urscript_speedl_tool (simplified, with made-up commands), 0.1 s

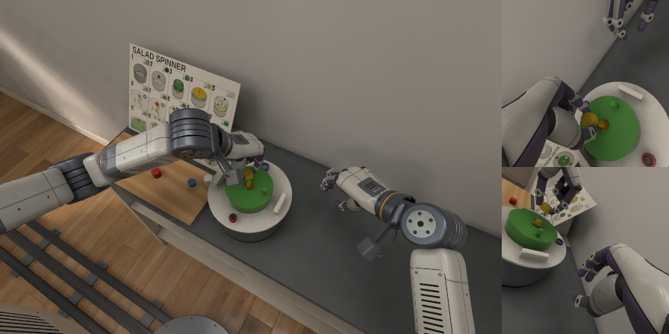R 179 556 289, -18 94 30, -48 -35 81, 27, tips 15 26 124, 24 68 126, 6 68 125, -9 40 66, -21 39 60. L -18 541 345, -1 100 -1, -81 -1 -59, 10, tips 15 -28 124, 16 -60 125, 7 -45 63, -10 -43 56, -22 -41 51. Base. Camera 753, -2 83 55, 100 2 0

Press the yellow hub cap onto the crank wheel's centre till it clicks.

right: speedl(in_tool([0.000, 0.000, 0.000, 0.00, 0.00, 0.00]), a=5)
right: rq_move(185)
right: set_thumb([0.000, 0.000, 0.000])
right: set_index([0.000, 0.000, 0.000])
right: set_middle([0.000, 0.000, 0.000])
right: set_ring([0.000, 0.000, 0.000])
right: set_little([0.000, 0.000, 0.000])
left: speedl(in_tool([0.000, 0.000, 0.000, 0.00, 0.00, 0.00]), a=5)
left: rq_move(255)
left: set_thumb([0.000, 0.000, 0.000])
left: set_index([0.000, 0.000, 0.000])
left: set_middle([0.000, 0.000, 0.000])
left: set_ring([0.000, 0.000, 0.000])
left: set_little([0.000, 0.000, 0.000])
set_base([0.000, 0.000, 0.00])
